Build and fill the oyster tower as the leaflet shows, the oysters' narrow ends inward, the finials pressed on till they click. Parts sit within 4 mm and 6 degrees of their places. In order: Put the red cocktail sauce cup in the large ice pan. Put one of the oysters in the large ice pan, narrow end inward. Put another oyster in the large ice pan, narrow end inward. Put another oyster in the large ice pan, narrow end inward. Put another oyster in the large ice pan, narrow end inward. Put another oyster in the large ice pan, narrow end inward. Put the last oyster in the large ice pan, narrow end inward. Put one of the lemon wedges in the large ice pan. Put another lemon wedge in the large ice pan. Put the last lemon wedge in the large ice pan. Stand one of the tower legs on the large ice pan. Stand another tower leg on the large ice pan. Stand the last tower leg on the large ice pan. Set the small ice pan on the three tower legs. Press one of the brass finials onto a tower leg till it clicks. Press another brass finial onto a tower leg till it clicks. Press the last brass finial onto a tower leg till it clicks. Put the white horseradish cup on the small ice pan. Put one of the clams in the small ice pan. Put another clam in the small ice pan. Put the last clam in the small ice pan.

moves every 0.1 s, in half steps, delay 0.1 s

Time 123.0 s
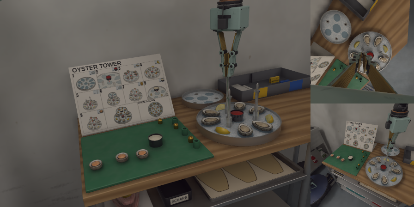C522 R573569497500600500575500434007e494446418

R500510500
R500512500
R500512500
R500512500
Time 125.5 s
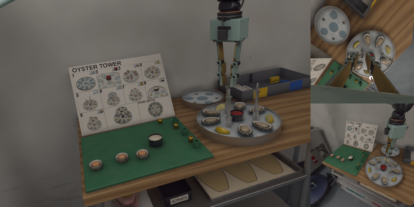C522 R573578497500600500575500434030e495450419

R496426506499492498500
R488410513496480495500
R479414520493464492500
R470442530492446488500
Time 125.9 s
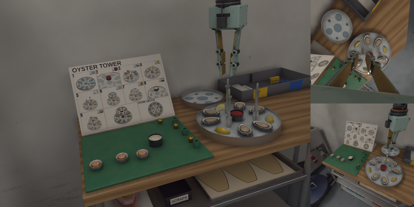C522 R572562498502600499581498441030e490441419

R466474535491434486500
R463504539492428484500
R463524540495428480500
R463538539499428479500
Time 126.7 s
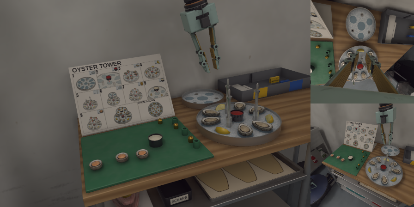C522 R558567513524597507593475528030e473430424

R466572535510434486500
R469568532511442490500
R477558525513454493500
R483550519511464496500
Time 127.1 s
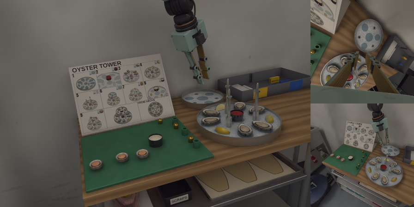C522 R550581520527593524567464565030e472429426

R484546516509468497500
R486548515508470497500
R488544513508474497500
R489542512506478500500
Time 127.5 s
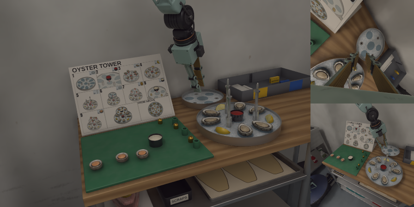C522 R547591524524591535548458577030e475433426

R491540512506480500500
R494540508504486501500
R497534503504492499500
R499522503
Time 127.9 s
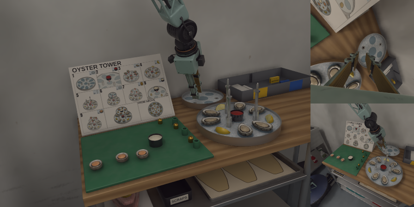C522 R545600526519589541537455581030e478439428

R498512501
hold
hold
hold
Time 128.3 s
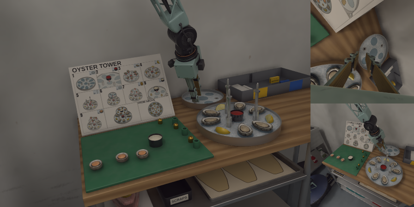C522 R544603526519589542536454581030e479441428

R502510499501500502497
R503524501
R503540501
R501546502
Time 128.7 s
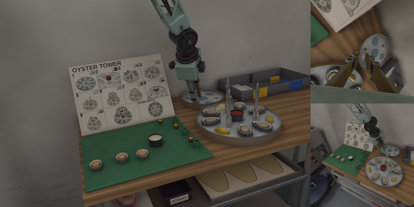C522 R545606526518589542536454581027e480442429

R500542500
R500530500
R500514500
hold
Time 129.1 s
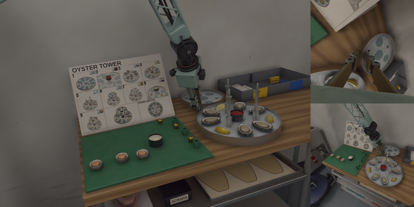C522 R545614526518589542536454581027e481448431

R500504500
hold
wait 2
R500500500500500500473
R500500500
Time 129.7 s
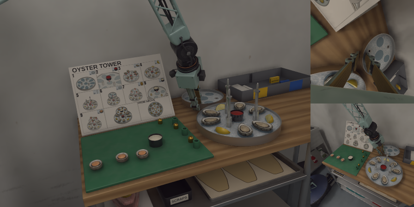C522 R545614526518589542536454581027e482449431

hold
hold
hold
hold
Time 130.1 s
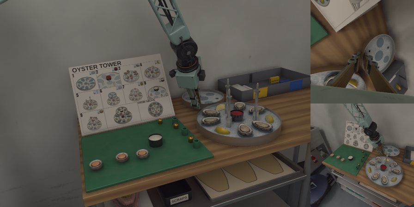C522 R545614526518589542536454581013e482449431

R501494502
R501482502
R501456504
R502422506
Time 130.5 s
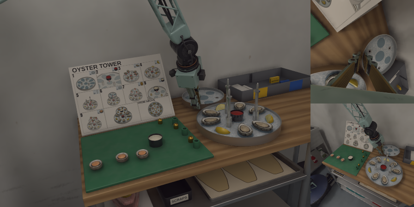C522 R544614525518589541536455582012e481448431

R501400504
R501402502
R501418504
R501440504
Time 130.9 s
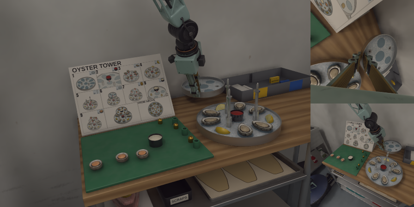C522 R544597525518589541536455582011e478437426

R501460504
R499478504
R499488503
hold
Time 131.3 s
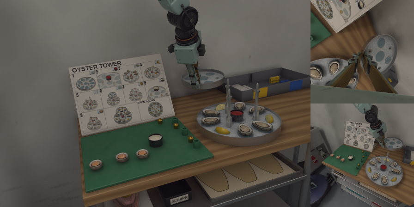C522 R545588526518589541536455582011e476431424

R501496502
R501496502506498498500
hold
hold
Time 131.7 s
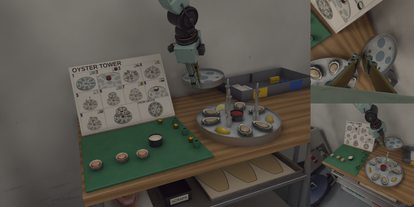C522 R545588526518589541536455582011e476431424

hold
hold
hold
R499496504503500497500
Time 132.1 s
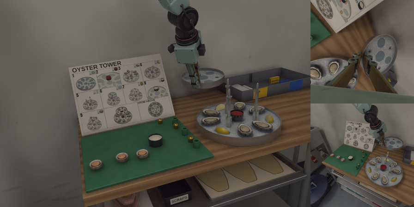C522 R545588526518589542536454582011e476431424

hold
hold
R499494503
hold
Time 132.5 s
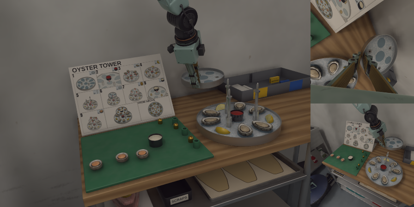C522 R545588526518589542535454582011e476431424

R501494502504502499500
R500484500504504499500
R502470499504506499500
R504454494504514499500
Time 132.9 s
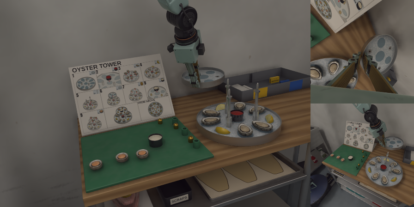C522 R545587526519589542537454581011e475431424

R507452491502524499500
R507450491502528499500
R507456491502530499500
R507462489502530499500
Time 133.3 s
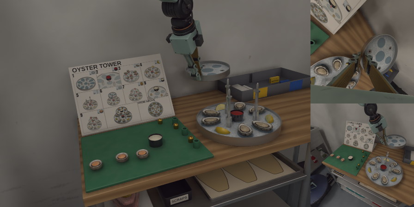C522 R546577524526589538551454573011e472425422

R507466489502530499500
R509466488501530497500
R512468485501534497500
R513464483501538497500
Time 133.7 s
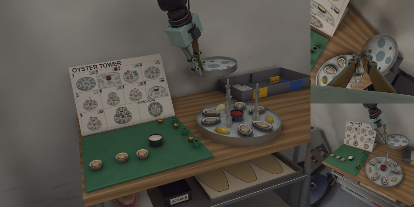C522 R549570521533590529569456557011e466420422

R513462483501544497500
R516460480502552499500
R519462476501556497500
R520462474501558497500
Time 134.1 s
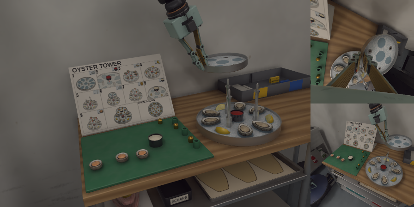C522 R551564517539591516584458533011e464419423

R519466476501558497500
R519468476501560497500
R521472476501560497500
R520478474501560497500
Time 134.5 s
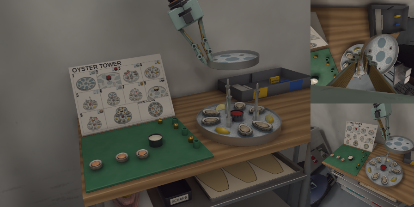C522 R555557512540592496591460488010e464425428

R520482474501558496500
R520488474501558496500
R519494474501558497500
R519504474499558498500
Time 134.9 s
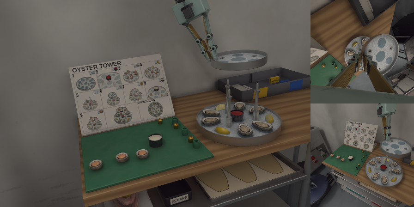C522 R559554506533592480578462450010e469435432

R517518477499554498500
R515536482499542496500
R509544484499528496500
R504540492499514496500
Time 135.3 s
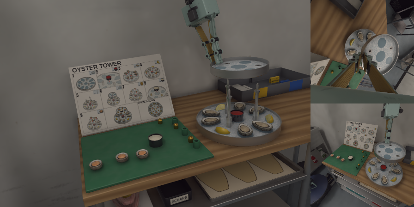C522 R562559503524593472559463428010e475446434

R499526498496504495500
R498514501
R498506501
R500498500497500499500
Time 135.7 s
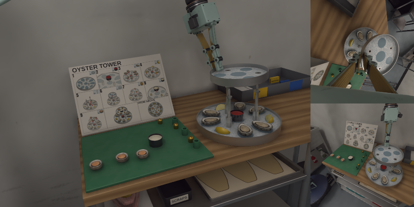C522 R562565502525592470556462427010e476450436

R500498500496500499500
hold
hold
R499500498498500501500
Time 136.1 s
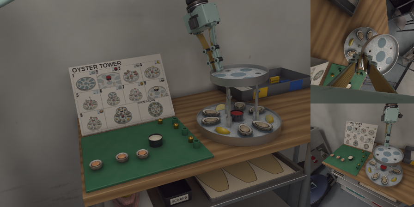C522 R563565502524592470556461427010e476451436

R501506497499500504500
R503516497
R501522497
R497524499
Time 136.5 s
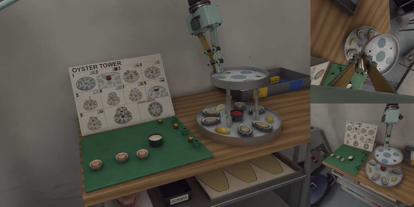C522 R563567502521593471557464426010e478453436

R497522499
R500522500
R500522500
R500520500
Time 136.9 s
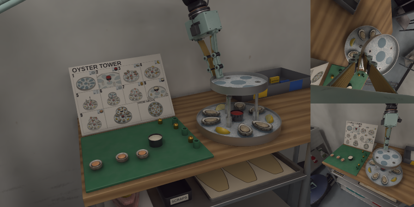C522 R563573502521593470557464427010e478455437

R498514501
R500508500
R500504500
hold
